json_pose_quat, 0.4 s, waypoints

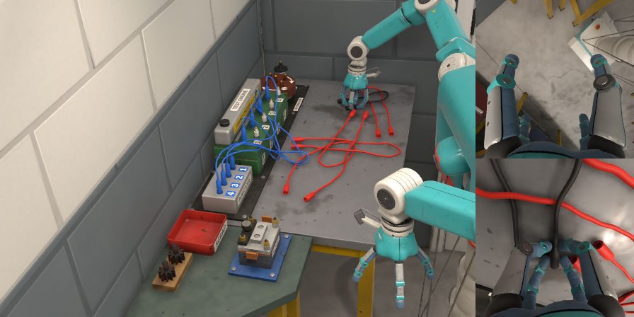R 284 -668 813, 7 3 -100, 35 93 6, 21, tips 0 -15 123, 17 0 123, 0 19 124, -19 0 123. L 327 346 984, 0 -1 -100, -1 -100 1, 126, tips 0 73 123, 73 0 123, 0 -73 123, -73 0 123. Base. Camera 528 1243 1881, 8 -83 -55, -100 -4 -9
{"right": {"position": [0.284, -0.668, 0.813], "rotation": [0.033, 0.181, 0.983, 0.024], "gripper": 0.021, "thumb": [0.000, -0.015, 0.123], "index": [0.017, 0.000, 0.123], "middle": [0.000, 0.019, 0.124], "ring": [-0.019, 0.000, 0.123]}, "left": {"position": [0.327, 0.346, 0.984], "rotation": [0.003, 1.000, -0.003, -0.002], "gripper": 0.126, "thumb": [0.000, 0.073, 0.123], "index": [0.073, 0.000, 0.123], "middle": [0.000, -0.073, 0.123], "ring": [-0.073, 0.000, 0.123]}, "base": [0.000, 0.000, 0.000]}

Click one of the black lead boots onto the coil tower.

{"right": {"position": [0.285, -0.668, 0.811], "rotation": [0.034, 0.181, 0.983, 0.026], "gripper": 0.006, "thumb": [0.000, -0.005, 0.119], "index": [0.003, 0.000, 0.117], "middle": [0.000, 0.007, 0.118], "ring": [-0.008, 0.000, 0.118]}, "left": {"position": [0.328, 0.346, 0.984]}}
